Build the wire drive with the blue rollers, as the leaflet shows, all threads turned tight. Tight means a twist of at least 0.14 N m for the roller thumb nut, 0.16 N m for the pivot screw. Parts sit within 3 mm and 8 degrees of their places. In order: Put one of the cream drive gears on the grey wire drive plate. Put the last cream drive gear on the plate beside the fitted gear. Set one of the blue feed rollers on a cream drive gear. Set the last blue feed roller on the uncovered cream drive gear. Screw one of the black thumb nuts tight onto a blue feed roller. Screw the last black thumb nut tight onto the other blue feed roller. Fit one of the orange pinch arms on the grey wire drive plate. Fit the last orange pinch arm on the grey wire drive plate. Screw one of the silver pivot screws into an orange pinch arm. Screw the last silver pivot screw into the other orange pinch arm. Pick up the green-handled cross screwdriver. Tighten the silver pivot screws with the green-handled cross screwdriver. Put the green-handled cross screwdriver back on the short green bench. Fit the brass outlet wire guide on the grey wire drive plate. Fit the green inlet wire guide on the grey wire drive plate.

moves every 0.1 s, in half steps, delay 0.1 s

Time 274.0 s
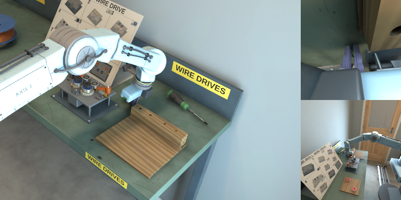C536 R512677483483598513438500421007e469597421

R498500500500500500500
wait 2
R500500500505500507500
R500502500511500514500
R502504500508500511500
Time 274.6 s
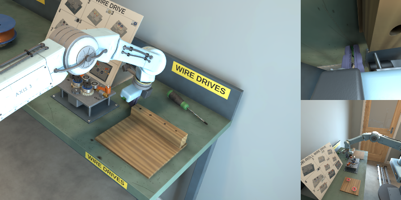C536 R511677483483598513438500421007e469597421

R500506500
R498506502
R500506500
R500504500
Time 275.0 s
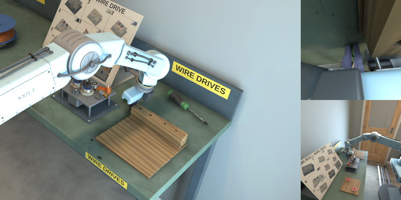C536 R511678483477596518438500421007e471598419

R500504500
R500504500
R500504500
R500506500
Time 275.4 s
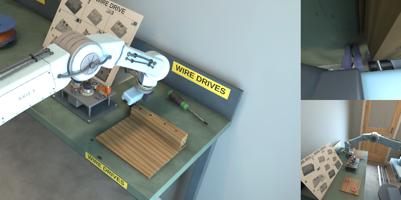C536 R511678483477596518438500421007e472599419

R500500500
hold
hold
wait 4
R500500500500500500514
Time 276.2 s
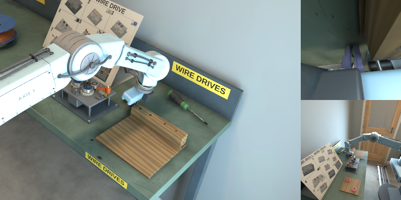C536 R511678483477596518438500421007e472599419

hold
hold
hold
hold
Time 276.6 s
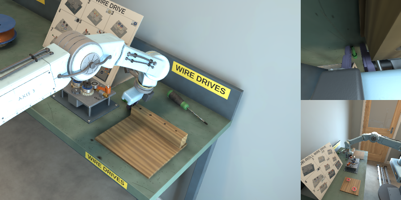C536 R511678483477596518438500421021e472599419

hold
R500488502
R503476504500498500500
R501478504504486497500
R498490502505472493500
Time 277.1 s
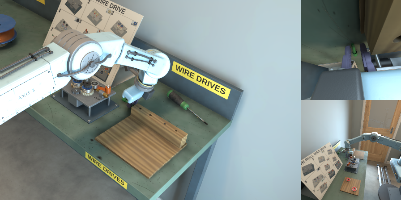C536 R512676484477596517439500421021e471598419

R496494501508456488500
R494494503510442486500
R493492503511432484500
R491492504511426482500
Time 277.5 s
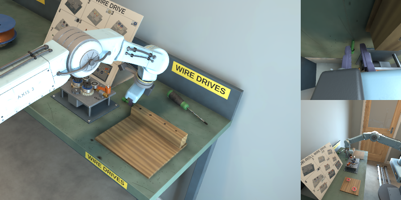C536 R511674484479597516466508406021e471596419

R490492502511422484500
R493494503509420484500
R493494503509422484500
R491492504509422484500
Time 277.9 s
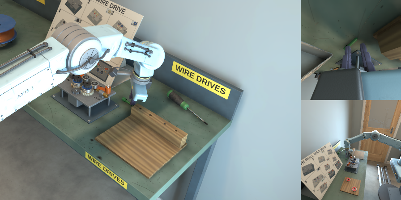C536 R509673485484598512525516404021e471594419

R491492504507420484500
R491494504505418485500
R491494504504420487500
R490494502504420489500
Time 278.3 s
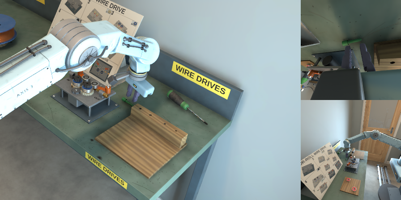C536 R507671486488599510571515431021e470591418

R490494502504420489500
R491494504504420489500
R491496504502418489500
R491496504500418490500
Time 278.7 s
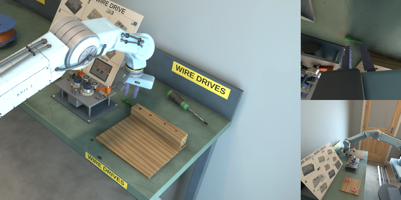C536 R505670486493600506599508492021e469590418

R489494504500420490500
R489494504500422492500
R490496502499428494500
R492500501497438494500
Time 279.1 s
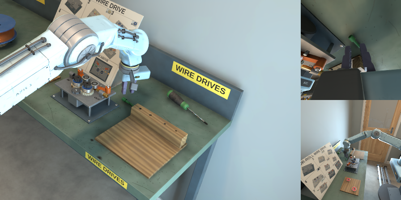C536 R503668487498600503587501550021e468589418

R493500503497456496500
R493502503500472498500
R496502501500486498500
R498500500500496500500
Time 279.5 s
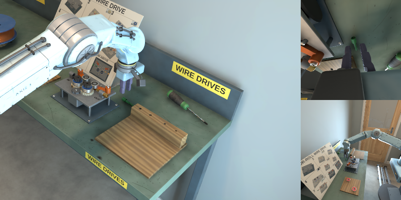C536 R501668488500600500565500576021e468589419

R500500500
hold
R500502500
R502516500
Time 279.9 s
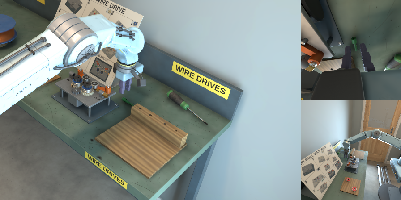C536 R501669488500600500562500578021e468589419

R502530498
R501536496
R502532498500500498500
R502528500
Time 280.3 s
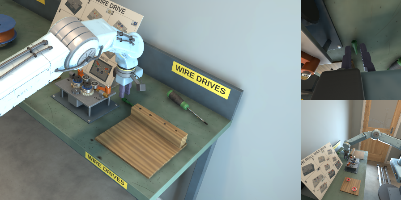C536 R501674487500600500562500578021e469591419

R500522502
hold
R502504502
R502500502500500500479
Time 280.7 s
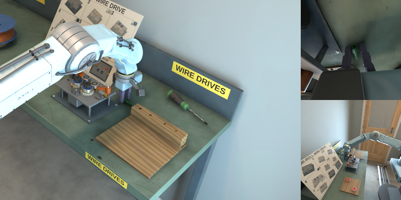C536 R501678487501600500562500578021e469594420

hold
hold
hold
hold
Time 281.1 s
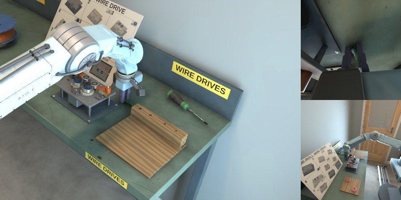C536 R502678487501600500562499578013e469595420

hold
R500484500
R498466502
R493444503
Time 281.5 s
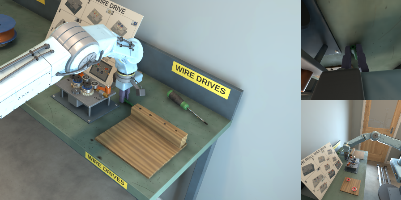C536 R502677487501600500562500578012e469594420

R481430508
R462420513498500498500e475450497
R443420521
R424434527498500498500
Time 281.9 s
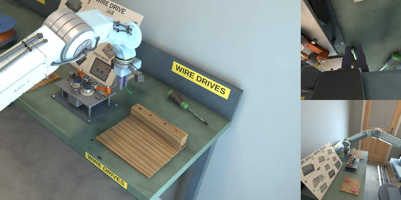C536 R497663489501600500562499578012e465585419

R410448529498500498500
R404464532498500498500
R400476533498500498500
R396490534498500498500
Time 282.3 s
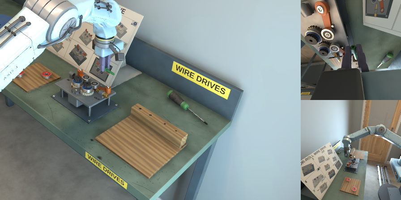C536 R479651495503600498562500578012e455576422

R396500532498500498500
R396508532
R398514529500500498500
R410524521
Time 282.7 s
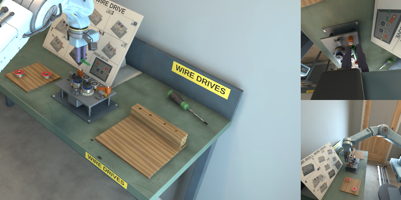C536 R456650503504600497562500578012e443574428

R423530513498500498500
R449532501
R472534491
R501528484
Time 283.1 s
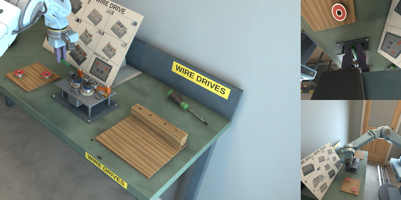C536 R440656506505600496563500578012e434576432

R513520481
R512510488
hold
hold
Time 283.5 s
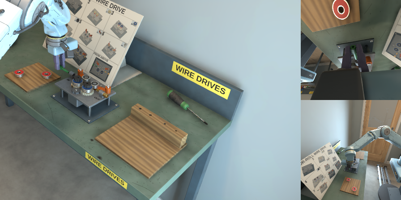C536 R441661502505600496563500578012e436575431

R502498500500500498500
R504498499
R506498499
hold
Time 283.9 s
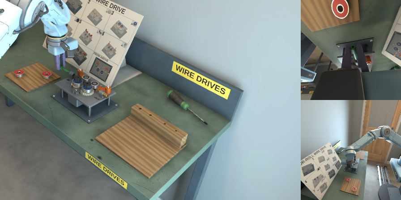C536 R441661502506600496563500578012e436575431

R506500499
R504500497
R504500497
R502500498
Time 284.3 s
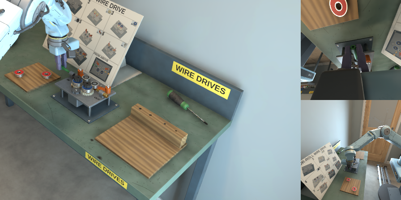C536 R442661502506600496563500578012e436575431

R504500497
R504500497
R504500497
R504500497
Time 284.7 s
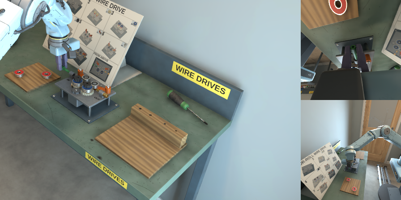C536 R443661501506600496563500578012e437575430

R504500497
R505500495
R507500495
R509500492
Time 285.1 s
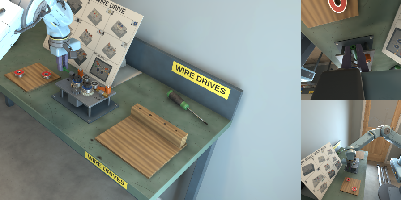C536 R444661501506600496563500578012e437574430

R509500492
R509500492
R509500492
R509500494
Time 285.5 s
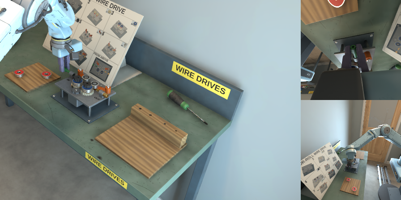C536 R445661499506600496563500578012e439573429

R509500494e511500496
R509500492e511498494
R511500492e507498497
R509498492e506496497
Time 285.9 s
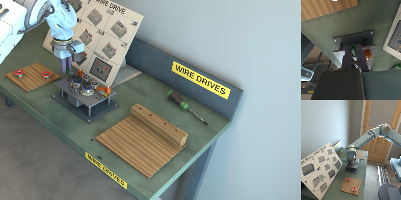C536 R448661497506600495563500578012e441573428

R509500494e506498497
R507500495500500498500e504498497
hold
R504498497
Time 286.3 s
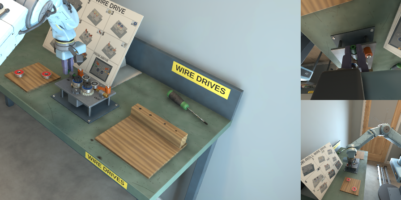C536 R450661496506600495563500578012e442572427

hold
R504500497
R504498497
R504498497
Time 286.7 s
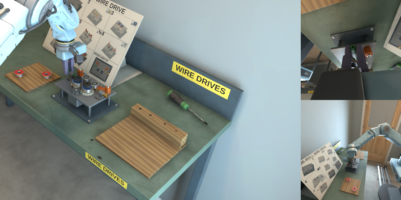C536 R450661496507600495563500578012e442572426

hold
hold
R500500500500500500500
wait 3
R502500500500500500510
R502500500500500500506
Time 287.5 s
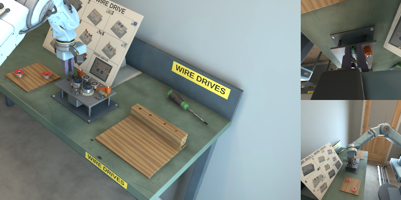C536 R450661496506600496562500578012e442572426

hold
R500500500
hold
R501498496
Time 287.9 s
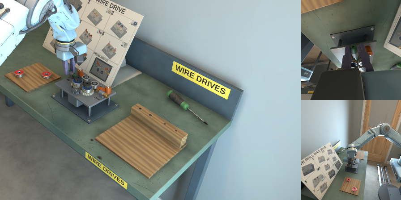C536 R450661496506600495563500578019e442572426

R501498494
hold
R501500496498502500500
hold
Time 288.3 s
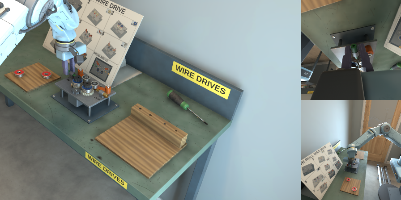C536 R450661495506600496562499578019e442571426

hold
R498482500
R496460503
R496434503
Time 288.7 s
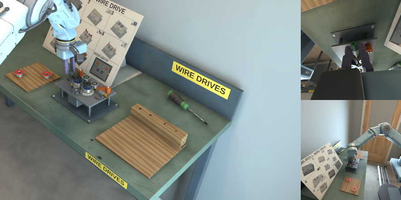C536 R450658495506600495563500578019e442570426

R496418503
R498408502
R498412500
R498432500
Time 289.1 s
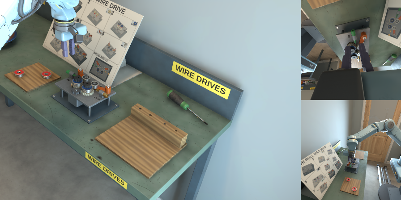C536 R449640495506600495563500578019e439563422

R498456500
R500480502
hold
R500500500
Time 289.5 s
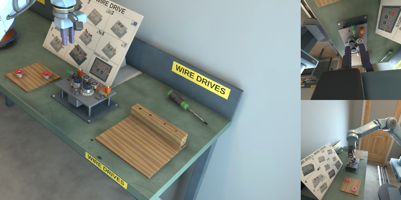C536 R449632495506600495563500578019e438560420

hold
hold
hold
hold
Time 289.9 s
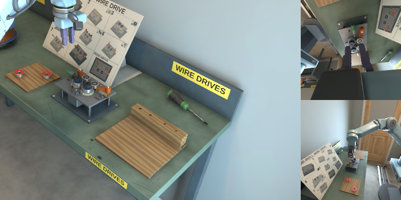C536 R449632495506600495563500578019e438560420

hold
hold
hold
hold
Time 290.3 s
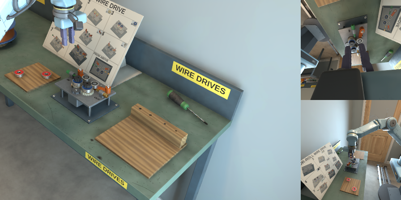C536 R449632495506600495563500578019e438560420

done
